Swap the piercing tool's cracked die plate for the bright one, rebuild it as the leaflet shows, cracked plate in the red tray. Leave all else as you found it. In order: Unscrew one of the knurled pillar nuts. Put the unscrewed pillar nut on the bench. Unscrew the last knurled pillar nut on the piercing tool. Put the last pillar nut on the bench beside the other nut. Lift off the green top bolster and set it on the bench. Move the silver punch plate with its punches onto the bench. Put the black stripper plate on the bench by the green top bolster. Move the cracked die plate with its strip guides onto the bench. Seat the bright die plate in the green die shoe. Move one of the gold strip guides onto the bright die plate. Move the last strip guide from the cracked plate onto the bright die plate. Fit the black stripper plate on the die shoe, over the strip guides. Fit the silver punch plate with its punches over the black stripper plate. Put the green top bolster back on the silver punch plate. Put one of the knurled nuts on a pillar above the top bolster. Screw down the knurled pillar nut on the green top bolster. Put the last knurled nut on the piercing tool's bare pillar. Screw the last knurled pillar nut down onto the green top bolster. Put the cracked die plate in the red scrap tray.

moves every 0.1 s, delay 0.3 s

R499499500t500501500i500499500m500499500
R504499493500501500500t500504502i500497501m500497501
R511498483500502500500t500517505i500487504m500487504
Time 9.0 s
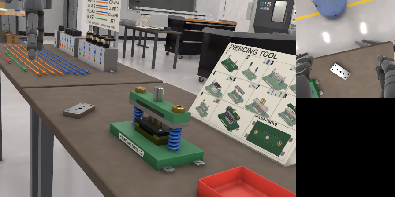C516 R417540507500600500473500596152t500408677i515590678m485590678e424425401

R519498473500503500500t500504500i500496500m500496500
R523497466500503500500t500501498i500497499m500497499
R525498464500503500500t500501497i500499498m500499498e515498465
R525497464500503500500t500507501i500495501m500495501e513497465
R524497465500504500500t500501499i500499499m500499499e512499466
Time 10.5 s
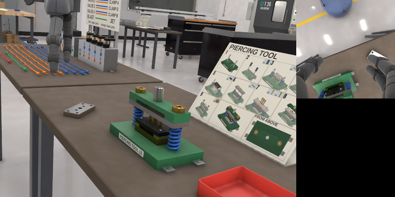C516 R448539460500600500489500599109t500433677i515565678m485565678e437424356

R525498465499504500500t500507500i500494500m500494500
R525498465499503500500t500506500i500488500m500488500
R525497466500503499500t500506500i500494500m500494500
R525497465500504499500t500506500i500489500m500489500e500502471
R524497465499504500500t500510500i500494500m500494500e499501474
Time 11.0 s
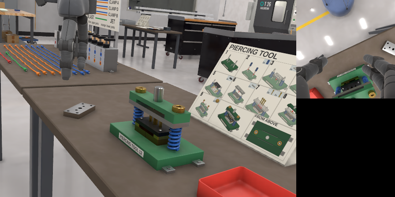C516 R461538441499600500496500600088t500444677i515554678m485554678e438424338

R524496465499504500500t500511500i500489500m500489500e498502474
R524498466499504499500t500512500i500494500m500494500e499504474
R525498465500504499500t500511500i500490500m500490500e499505476
R525498465500503500500t500510498i500492499m500492499e498504476
R523497468500503500500t500503500i500497500m500497500
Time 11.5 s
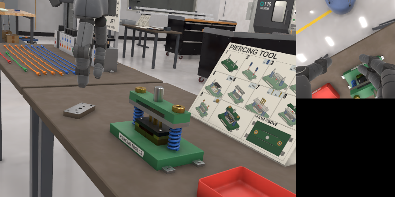C516 R474537422500600500503500600062t500456677i515541678m485541678e437425323

R520497472499503499500t500505500i500495500m500495500
R512498482499502499500t500502500i500498500m500498500
R504498493t500515496i500488497m500488497
Rt500501500i500497500m500497500
Rt500510498i500492499m500492499
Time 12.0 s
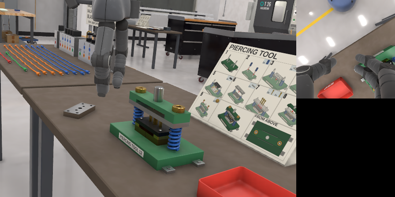C516 R486537405500600500508500600044t500467676i515533678m485533678e435427310

Rt500494503i500503502m500503502
Rt500496501
hold
R498497501
Rt500499500
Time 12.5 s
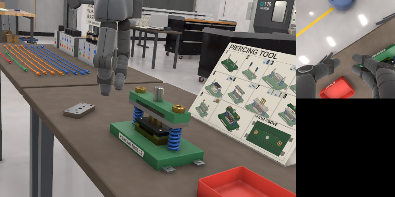C516 R486537404500600500508500600030t500474676i515526677m485526677e435427309

hold
hold
B501501501
B506507504
B515516509
B525527514
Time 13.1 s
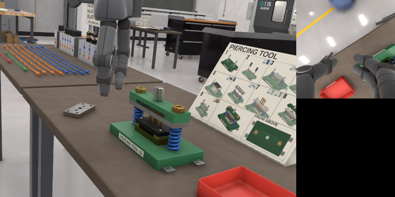C516 R486536404500600500508500600037t500469676i515529678m485529678e435427309

B532536520
B538543524
B541546525
B540545525
B537542523
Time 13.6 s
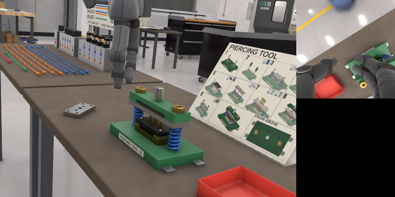C516 R492537424500600500504500600037t500469676i515529678m485529678e445427329

B532535520
B524526515
B514515509
hold
hold
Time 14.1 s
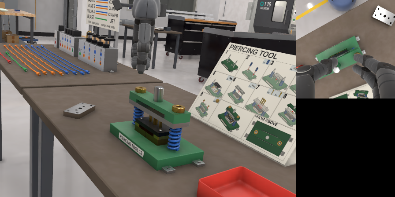C516 R501537468500600500496500600037t500469676i515529678m485529678e461427367

hold
hold
hold
hold
hold
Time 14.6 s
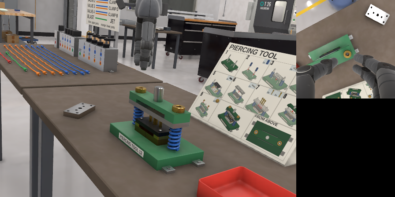C516 R502536475500600500495500600037t500469676i515529678m485529678e464427374

hold
hold
hold
R498509502
R497520502
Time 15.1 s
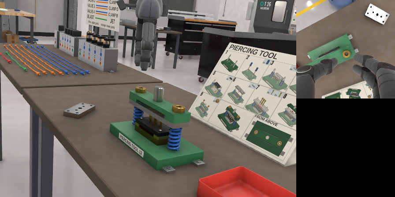C516 R502536476500600500495500600037t500469676i515529678m485529678e464427375

R498528501
R498529500500499500500
R498525500e507514502
R498517501
R498507501
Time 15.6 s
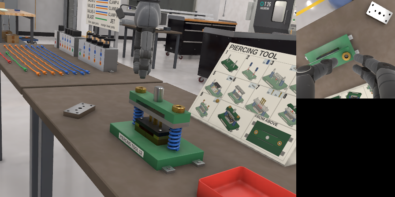C516 R502544476500600500495500600037t500469676i515529678m485529678e466431375

hold
hold
hold
hold
R499501501
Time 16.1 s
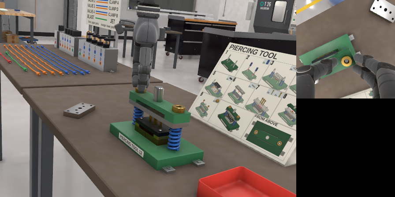C516 R502552476500600500494500600037t500469676i515529678m485529678e468435376

R499502501
R499503500
R498503500
R498503501
R499502501
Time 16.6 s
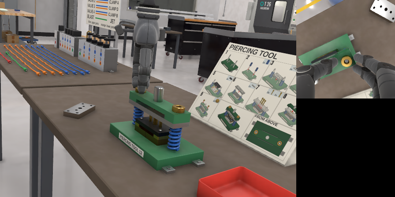C516 R502553476500600500494500600037t500469676i515529678m485529678e469435376

R498498500
R498498500
R499499501
hold
hold
